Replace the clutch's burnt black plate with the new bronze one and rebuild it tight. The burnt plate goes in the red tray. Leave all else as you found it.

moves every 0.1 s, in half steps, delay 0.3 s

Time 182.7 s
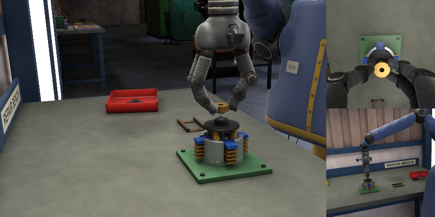C515 R531549445500600500401500484025t500476676i515524678m485524678e548432558

hold
R501498503
R501498503
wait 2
R504498502500486500500t500514495i500487496m500487496
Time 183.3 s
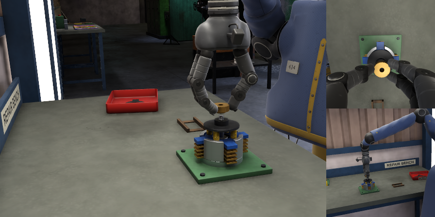C515 R531549445500600500401500485025t500476676i515524678m485524678e548432559

R504500502500474500500t500515495
R504502502499472502500i500486496m500486496
R504506500499476502500t500516494i500487496m500487496
R504510500500484500500
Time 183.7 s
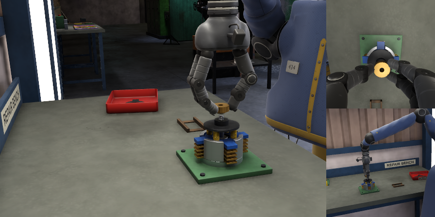C515 R531549445500600500402500478025t500476676i515523678m485523677e548432559

R504510502
R502506501500506500500
R504500502500516500500
R504500502500532500500
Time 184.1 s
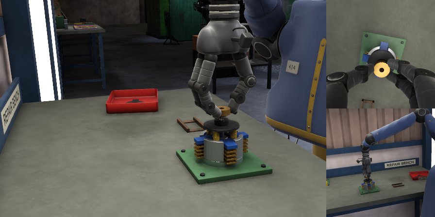C515 R531551445500600500407500464025t500476676i515523678m485523678e550431558

R502500501500552500500
R503500499500582500500
R503500499498608499500
R503502499498618499500
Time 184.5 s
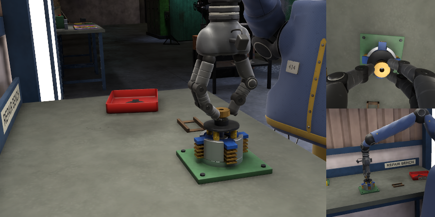C515 R531552445500600500401500486025t500476676i515523678m485523678e547433558

R500500500500618500500
R500500500501618498500
R502502501500618500500
R502502501500616500500
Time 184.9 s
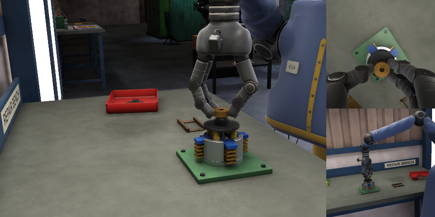C515 R531551444500600499420500561025t500476676i515523678m485523678e537439558

R502500501500612500500
R501500503500610500500
R501502503500608500500
R501502503498606499500e469538492
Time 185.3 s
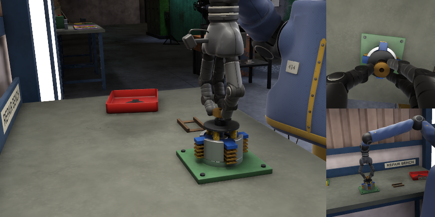C515 R531552444500600500482500598025t500476676i515523678m485523677e531446556

R501502503498606499500
R501502503500606500500
R501500503500604500500
R501502503500602500500
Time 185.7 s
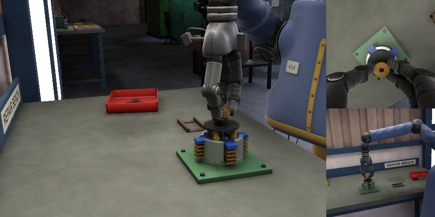C515 R530552444500600499564501577025t500476676i515522677m485523677e522455556

R501502503500602500500e482530492
R501502503500600500500e490518494
R503500503500598500500e494508498
R503500503500598500500e496506498
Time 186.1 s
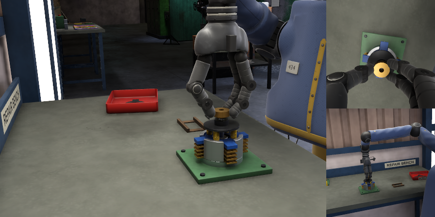C515 R530552445500600500597500523024t500476676i515522677m485523677e518460554

R503502503500598500500e498506499
R503502503499598502500e498506499
R503500503499598502500e498504499
R503502503500598500500e498504499
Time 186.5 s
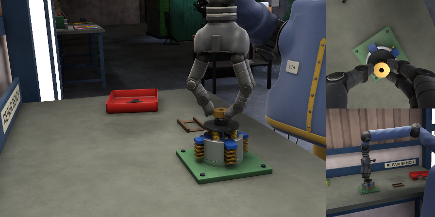C515 R530552445500600500589500454024t500476676i515522677m485523677e517462554

R503502503498598499500e498504499
R503500503498598499500e498504499
R504500502500598500500e499506497
R504502502500598500500e500504496
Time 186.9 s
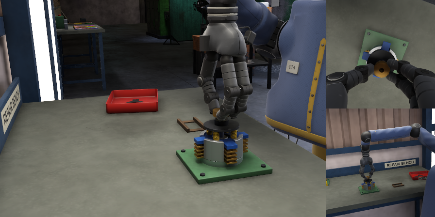C515 R531552445500600500538500407024t500476676i515523678m485523678e517462554

R504502502500588500500e500504496
R504500502500554500500
R503500503500520500500
hold
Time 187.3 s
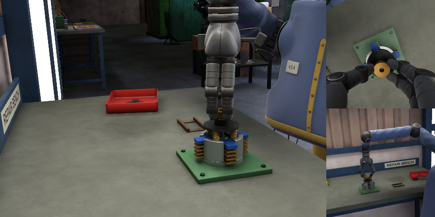C515 R531552445500600500462500407024t500476676i515523678m485523678e517462554

hold
R500504500500496500500t500511496i500491497m500490497e506496496
R499506497500488500500t500503499i500497499m500497499e514486497
R501504498502470501500t500499500i500501500m500501500e530466501
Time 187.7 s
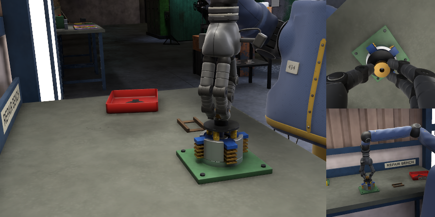C515 R531552445500600500454500411024t500476676i515523678m485523678e516462555

R501504498502450501500t500498500i500503500m500503500e540452503
R501502498500424500500t500498500i500504500m500504500e539452505
R502500501500404500500t500497500i500505500m500505500
R502498501500402500500t500495500i500505500m500505500
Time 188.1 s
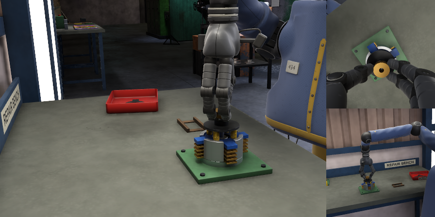C515 R531552445500600500467500405028t500474676i515524678m485524678e520458555

R502496501500410500500e527472502
R502498501500414500500
R502496501499406502500e521480502
R503496499500398500500
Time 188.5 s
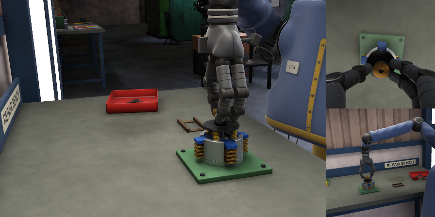C515 R531553445500600500539500408039t500468676i515530678m485530678e529447556

R503496499500390500500
R503498499500386500500e543468500
R504498502499384502500
R504496502499384502500
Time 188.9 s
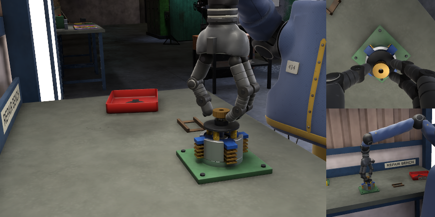C515 R531553445500600500590500457041t500467676i515531678m485530678e534442557

R502496501500384500500e547470496
R500498500502382501500
R503498499499386502500
R503498499499400502500
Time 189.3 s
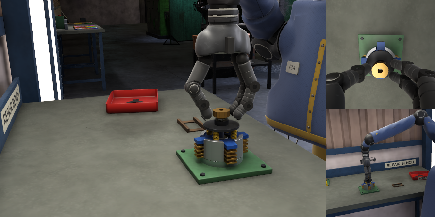C515 R531553445500600500592500539041t500467676i515531678m485530678e545434558

R502498501500412500500e519494495
R502498501500416500500e508498497
R502498501500418500500e499502497
R501498503500418500500e494504498
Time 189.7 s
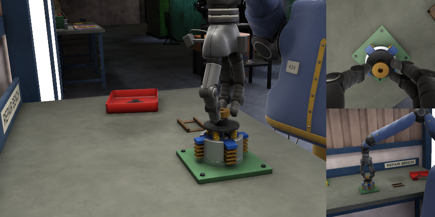C515 R531553445499600500541500591041t500467676i515531678m485530678e554430557

R502498501500416500500e492506499
R502496501500416500500e494504498
R502496501501416503500e495504496
R502498501501416503500e495504496
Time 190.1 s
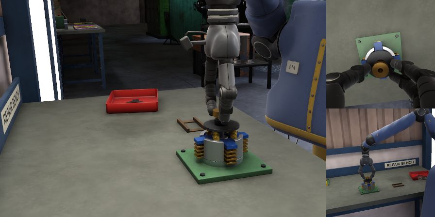C515 R531553445500600500489500599041t500467676i515531678m485530678e554430557

R502500501500418500500e497506497
R503498499500418500500e495506496
R502496501500416500500e497504497
R502496501502416501500e495504496
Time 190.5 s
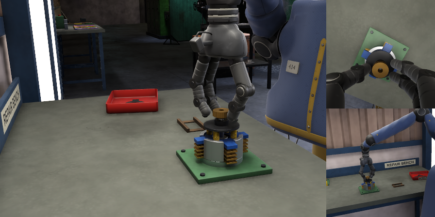C515 R531553445499600500434500575041t500467676i515531678m485530678e553430557

R504498502502416501500e502504494
R503498499500416500500e500504496
R502498501500416500500e494506498
R502498501499422502500e497502497
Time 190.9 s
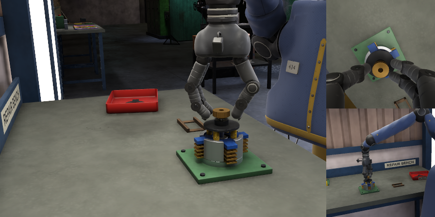C515 R531553445500600500403500524041t500467676i515531678m485530678e554430557

R502498501499450502500
hold
hold
hold
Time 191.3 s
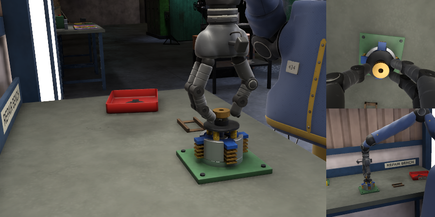C515 R531553445500600499405500467041t500467676i515531678m485530678e554430557

Rt500504500i500497500m500497500
R502498501500502500500t500511500i500489500m500489500
Rt500511500
R502498501500504500500t500504500i500489500m500489500
Rt500503498i500500499m500500499
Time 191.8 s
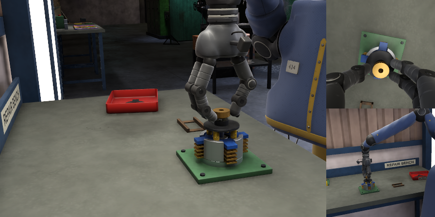C515 R531553445500600499406500465034t500471676i515527678m485527678e554429557

R502500501500508500500t500510495i500496497m500496497
R502500501500526500500t500518493i500492496m500492496
R502498501500550500500
R500496500500580500500t500517495i500489497m500489497
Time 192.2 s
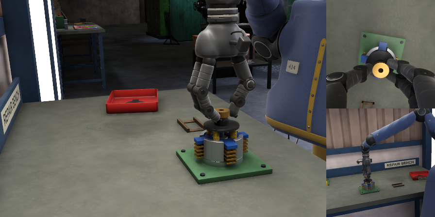C515 R531553445500600500405500468028t500473676i515523678m485523678e554429557

R500498500500606500500
R499498502500618500500t500517494
R499498502500620500500
R501498503500618500500
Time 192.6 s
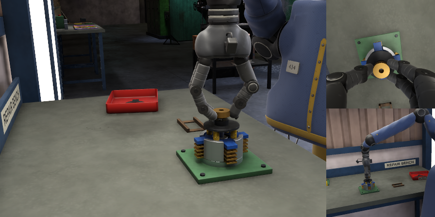C515 R531553445500600500400500510026t500475676i515523677m485522677e550431558

R501498503500616500500
R500498504500616500500
R500498504500616500500
R502498505500614500500
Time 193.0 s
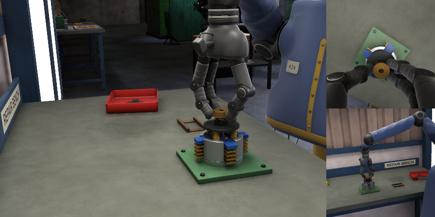C515 R531553444500600500450500587025t500475676i515522677m485522677e537440557

R503498503500610500500
R503498503500610500500
R503498503500610500500
R503498503500608500500e473536491
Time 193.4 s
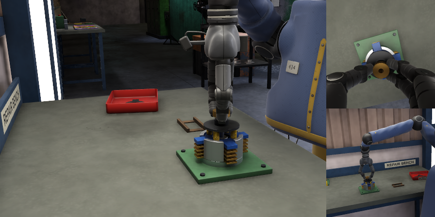C515 R531553444500600500520500598025t500474676i515522677m485522677e529446557

R503498503500606500500
R503498503500604500500
R504498502500604500500
R504498502500604500500
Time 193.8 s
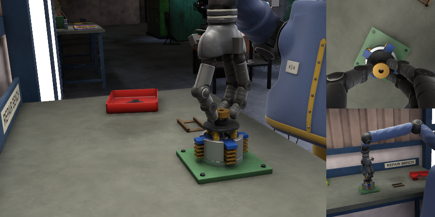C515 R530553445500600500588500548025t500474676i515522677m485522677e521455555

R504498502500604500500e484528491
R504498502500602500500e492516494
R504498502499600502500e497510497
R504498502499598502500e499506497
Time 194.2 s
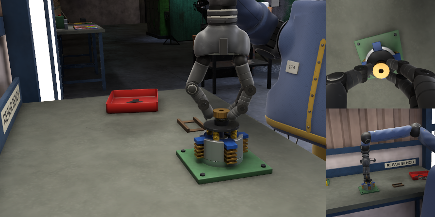C515 R530553445500600500599500484025t500474676i515522677m485522677e518461554

R504498502500598500500e502504496
R502498501498600499500e500504496
R503498499498600499500e499504497
R502498501498600499500e500504496
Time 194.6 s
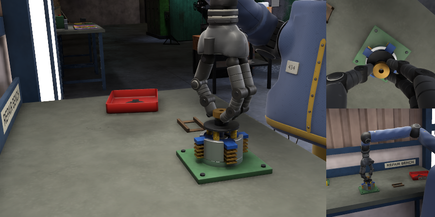C515 R531553445500600500556500417025t500475676i515522677m485522677e517463554

R502498501500600500500e500504496
R503498499500598500500e500504496
R503498499500598500500e500504496
R500498500499596502500e501504498
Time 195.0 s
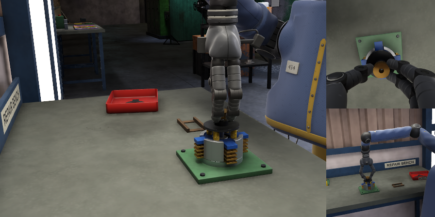C515 R531553445500600500487500401025t500475676i515522677m485522677e516463554

R500498500499568502500
R500498500500530500500
hold
hold
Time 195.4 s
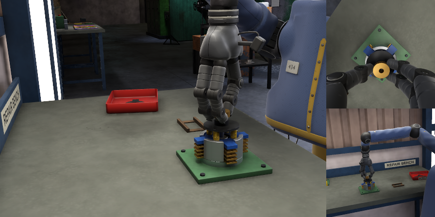C515 R531553445500600500431500428025t500475676i515522677m485522677e516463554

R500498500499494502500t500510497i500494498m500494498e507490503
R500498500499488502500t500502500i500499500m500499500e516478504
R500498500500470500500t500499500i500501500m500501500e527460507
R500498500500450500500t500498500i500502500m500503500e539446510
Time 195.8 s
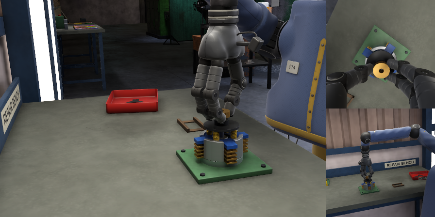C515 R531553445500600500429500430025t500475676i515522677m485522677e516463553

R502498501500424500500t500497499i500504500m500504500
R502498501500404500500t500496499i500506500m500506500e533462505
R502498501500402500500t500496500i500506500m500506500
R504496502500408500500
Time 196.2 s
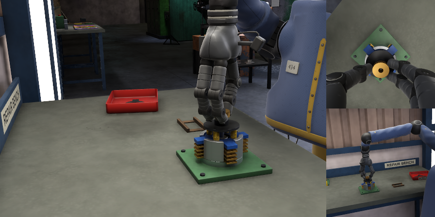C515 R531553445500600500450500414030t500472677i515524678m485524678e522455555

R504498502500410500500
R503496499500404500500
R503498499502396501500
R502496501501392503500
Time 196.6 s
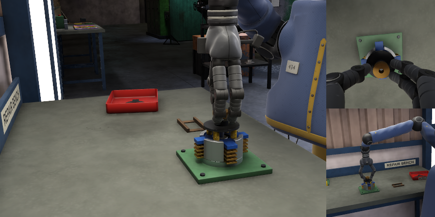C515 R531553445500600500524500403040t500468676i515531678m485530678e529447557

R502498501499388502500e540468502
R502496501500386500500
R503496499500386500500
R503498499500384500500e546472497
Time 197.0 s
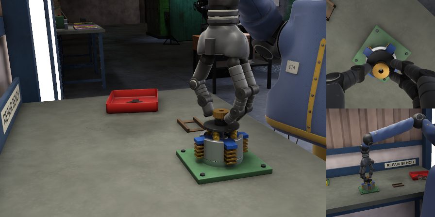C515 R531553445500600500580500440041t500468676i515531678m485531678e535442557

R502498501500382500500
R502496501500388500500
R502496501499402502500
R502498501499412502500
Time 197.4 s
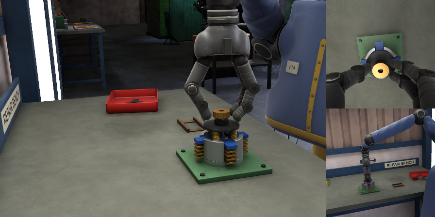C515 R531553445500600500598500519041t500468676i515531678m485531678e544435558

R502498501500414500500e515494495
R502498501500414500500e493506497
R502498501500414500500e491506496
R502498501500416500500e495504496
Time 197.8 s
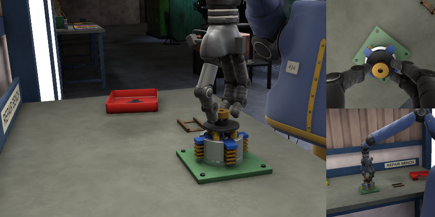C515 R531553445500600500555500583041t500468676i515531678m485531678e554430557

R502496501499414502500e498502495
R502498501499414502500e495506496
R502498501502414501500e495506496
R502498501502414501500e496506494
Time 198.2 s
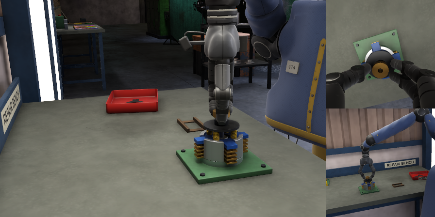C515 R531553445500600500496500600041t500468676i515531678m485531678e554430557

R503498499500414500500e493506495
R504498500500414500500e497504497
R502498501500414500500e497504497
R502498501501414503500e502502496
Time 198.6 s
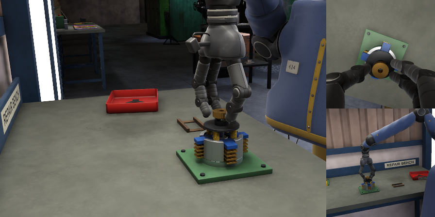C515 R531553445500600500438500578041t500468676i515531678m485531678e553430557

R502498501501416503500e497504497
R502498501502416501500e493506497
R502498501500414500500e494506498
R502498501500414500500e496504498
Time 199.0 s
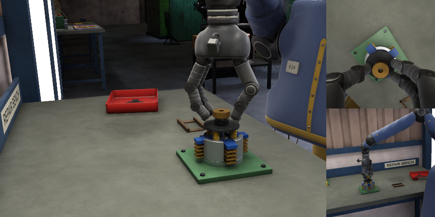C515 R531553445499600500404499528041t500468676i515531678m485531678e554430557

R504496502502418501500e495504496
R502496501502446501500
R503498499500478500500
hold
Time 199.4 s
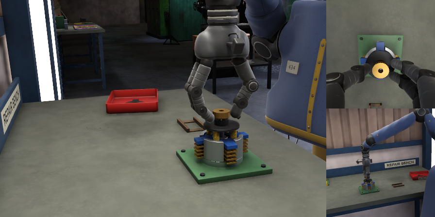C515 R531553445500600500403500474041t500468676i515531678m485531678e553430557

R502498501
Rt500503500i500498500m500497500
Rt500511500i500489500m500489500
R502498501500502500500t500512500
Rt500504500i500489500m500489500
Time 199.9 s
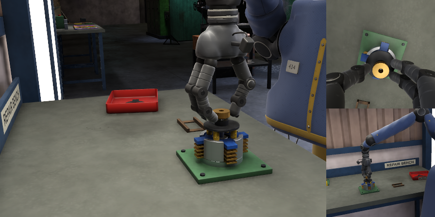C515 R531553445500600500409500458041t500468676i515531678m485531678e553430557

R500498500500504500500t500503498i500501499m500500499
Rt500510495i500497497m500495497
R502498501500506500500t500518493i500493496m500491496
R502498501499524502500i500491497m500490496
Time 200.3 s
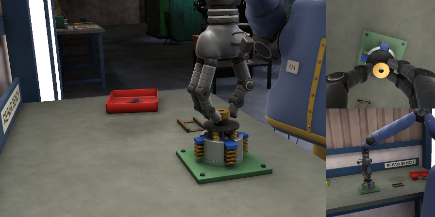C515 R531553445500600500409500459028t500473678i515522679m485523679e553430557

R500496500499548502500t500518494i500490497m500489496
R500496500500578500500t500517494
R500496500498604499500
R500496500498618499500
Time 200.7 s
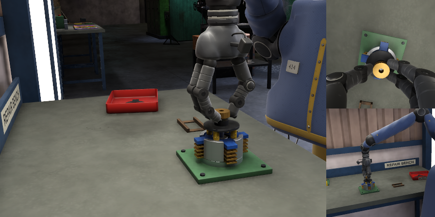C515 R531553445500600500404500470026t500475676i515523677m485523677e551431557

R499496502500620500500
R499498502500618500500
R499498502500616500500
R499496502500614500500
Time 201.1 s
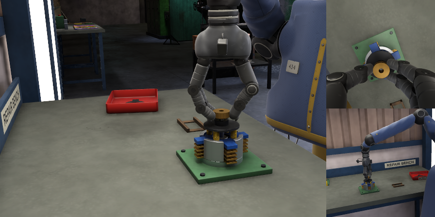C515 R531553445500600499405500533025t500475676i515522677m485522677e543435558

R501496503500614500500
R501498503500614500500
R500498504500610500500
R501498503500610500500
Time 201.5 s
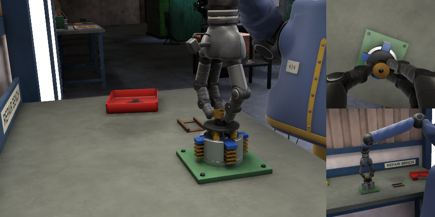C515 R531553444500600500471500596025t500474676i515522677m485522677e531445557

R503498503500608500500
R503498503500608500500
R503498503500606500500e480534490
R503498503500606500500
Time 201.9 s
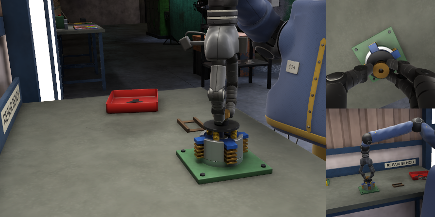C515 R531553444500600499548500587025t500474676i515522677m485522677e523453556

R503498503500604500500
R503498503500604500500
R503498503500602500500e485526489
R504498502500600500500e494514493
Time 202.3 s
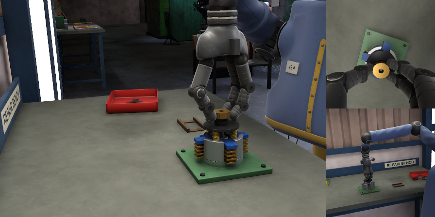C515 R530553445500600499596500529025t500474676i515522677m485522677e518460555

R504498502500600500500e498508495
R504498502500600500500e502504496
R504498502500600500500e502502496
R504498502497600501500e499504497
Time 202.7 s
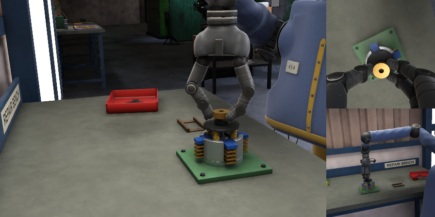C515 R530553445500600500591500458025t500475676i515522677m485523677e516463554

R504498500497598501500e499504497
R504498500498598499500e500504496
R503498499500600500500e500506494
R503498499500600500500e500506496
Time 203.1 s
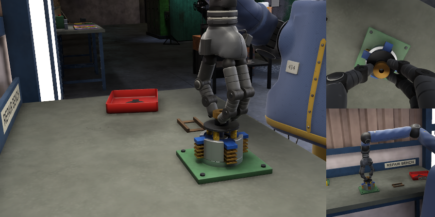C515 R530553445500600500548500412025t500475676i515522677m485523677e516463554

R503498499498600499500e499504497
R503498499498598499500e498502499
R500498500500570500500
R500498500499532502500
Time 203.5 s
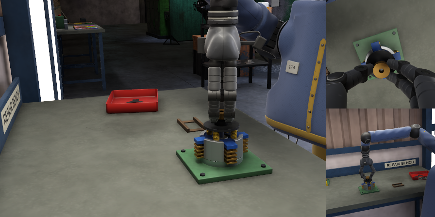C515 R531553445500600500478500402025t500475676i515522677m485523677e516463554

hold
hold
R501498498500494500500t500515495i500491498m500490497e509492499
R501498498500488500500t500507498i500496499m500496499e516480502
